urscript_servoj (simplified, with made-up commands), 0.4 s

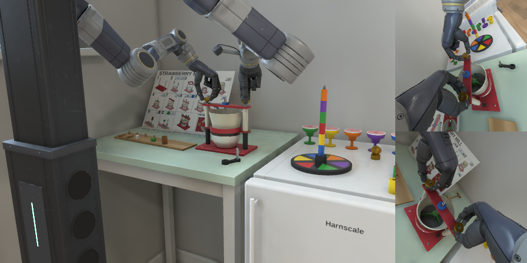R joints 41 53 -76 87 43 -63 15, 569 -129 1041, 0 0 -100, 91 41 0, 19, tips 14 30 124, 24 64 125, 5 64 125, -10 41 58, -21 41 52. L joints -34 49 47 67 1 -92 -71, 572 26 1040, 0 0 -100, -41 91 0, 18, tips 18 -29 124, 24 -61 126, 6 -63 125, -10 -43 56, -22 -41 51. Torso joints 752. Base. Camera -564 -654 1218, 82 53 -23, 53 -85 -3
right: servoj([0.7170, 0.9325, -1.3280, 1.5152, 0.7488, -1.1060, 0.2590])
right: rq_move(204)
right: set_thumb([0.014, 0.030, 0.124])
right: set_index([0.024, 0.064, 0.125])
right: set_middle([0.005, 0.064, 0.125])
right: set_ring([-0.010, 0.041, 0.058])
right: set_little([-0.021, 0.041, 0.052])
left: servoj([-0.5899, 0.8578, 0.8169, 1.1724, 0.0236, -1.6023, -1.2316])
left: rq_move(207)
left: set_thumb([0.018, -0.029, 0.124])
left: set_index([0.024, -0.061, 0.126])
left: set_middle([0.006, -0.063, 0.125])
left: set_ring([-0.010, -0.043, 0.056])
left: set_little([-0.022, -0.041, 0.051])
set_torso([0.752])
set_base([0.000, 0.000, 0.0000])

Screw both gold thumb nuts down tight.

right: servoj([0.4829, 0.8657, -1.2420, 1.5182, 0.2442, -1.5002, 1.1030])
right: rq_move(243)
right: set_thumb([0.017, 0.044, 0.120])
right: set_index([0.022, 0.057, 0.123])
right: set_middle([0.006, 0.058, 0.122])
right: set_ring([-0.011, 0.042, 0.057])
right: set_little([-0.022, 0.042, 0.051])
left: servoj([-0.3279, 1.0865, 0.6156, 0.6256, 0.0906, -1.8104, -1.8145])
left: rq_move(247)
left: set_thumb([0.016, -0.045, 0.119])
left: set_index([0.022, -0.052, 0.123])
left: set_middle([0.006, -0.054, 0.121])
left: set_ring([-0.011, -0.043, 0.056])
set_base([0.000, 0.000, -0.0002])
